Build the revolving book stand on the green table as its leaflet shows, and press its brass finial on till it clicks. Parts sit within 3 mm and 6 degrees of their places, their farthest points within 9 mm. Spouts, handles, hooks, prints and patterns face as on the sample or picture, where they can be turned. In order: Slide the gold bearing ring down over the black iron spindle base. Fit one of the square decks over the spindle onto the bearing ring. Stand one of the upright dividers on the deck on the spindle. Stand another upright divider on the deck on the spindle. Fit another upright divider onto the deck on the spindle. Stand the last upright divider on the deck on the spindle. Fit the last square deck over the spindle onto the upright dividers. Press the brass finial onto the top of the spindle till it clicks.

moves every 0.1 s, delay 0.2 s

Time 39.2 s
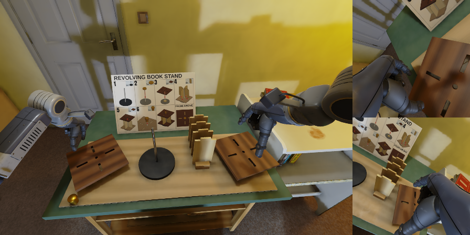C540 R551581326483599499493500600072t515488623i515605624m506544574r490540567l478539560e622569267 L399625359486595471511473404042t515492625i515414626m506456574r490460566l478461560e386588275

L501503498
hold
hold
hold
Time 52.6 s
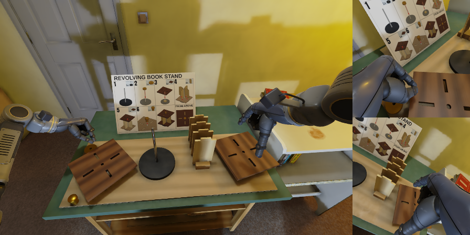C540 R551581326483599499493500600072t515488623i515605624m506544574r490540567l478539560e622569267 L414622360547586482464500407000t515460624i517450625m506456572r490460565l479461558e391600272

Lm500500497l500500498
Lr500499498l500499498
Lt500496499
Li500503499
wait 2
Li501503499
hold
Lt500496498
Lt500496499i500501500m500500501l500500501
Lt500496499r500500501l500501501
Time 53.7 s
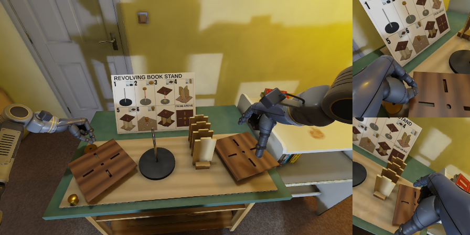C540 R551581326483599499493500600072t515488623i515605624m506544574r490540567l478539560e622569267 L414622360547586482464500407000t515461624i517450625m506456568r490459561l479460555e391600272

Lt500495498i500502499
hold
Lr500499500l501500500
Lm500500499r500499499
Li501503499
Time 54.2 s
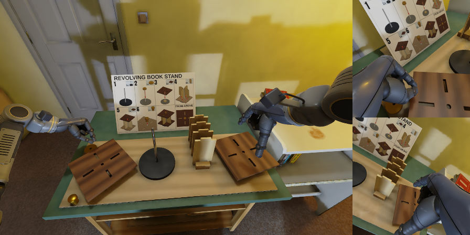C540 R551581326483599499493500600072t515488623i515605624m506544574r490540567l478539560e622569267 L414622360547586482464500407000t515460624i517449625m506456569r490459561l478460556e391600272

Ll500500499
hold
hold
hold
hold
hold
hold
hold
hold
hold
hold
hold
hold
hold
Lt500497499
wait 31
Li500503499
hold
hold
hold
hold
hold
hold
hold
hold
hold
hold
hold
hold
hold
hold
hold
hold
hold
hold
hold
hold
hold
hold
L496502501500498500500t501498499i501502499
L491504502500497500500t500507501i499493502m500500501r500500501l500500501
L488506504500496500500t500523502i498476503m500500504r500501503l500500503
L487506505500495500500t500532501i498468501m500500506r500501505l500501504
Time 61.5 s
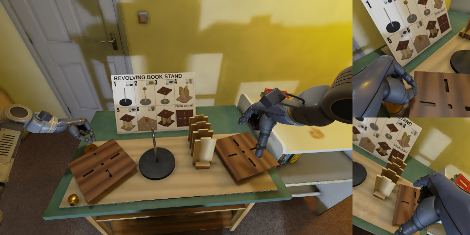C540 R551581326483599499493500600072t515488623i515605624m506544574r490540567l478539560e622569267 L412623360547586483465500406000t515460623i518448625m506456568r490459561l478460555e391600272

L487506505500495500500t500527500i499474499l501501504
L486507504500495501500i499481497l500500502
L486507505500496501500i500492498r500500501
L486506505501496500500t500501500i500498499
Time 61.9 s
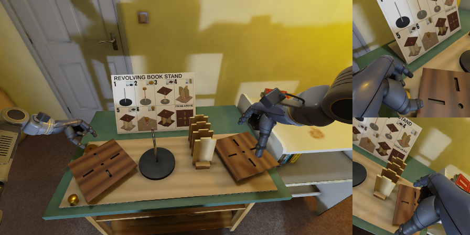C540 R551581326483599499493500600072t515488623i515605624m506544574r490540567l478539560e622569267 L407625363549586486472500404039t515491625i515418627m506456574r490460565l479461559e391600273

L486506505501495500500l501500500
L486507504500495500500
L487507504500495500500i500501500
L487507505500495500500t500499500
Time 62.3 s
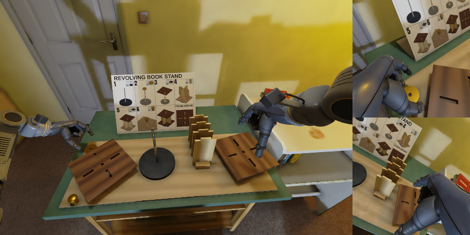C540 R551581326483599499493500600072t515488623i515605624m506544574r490540567l478539560e622569267 L401629365549586489479500402044t515493625i515413626m506456574r490460566l479461559e391600273

L487507505500495501500
L487507505500496501500
L491510504500496500500
L496512502500497500500
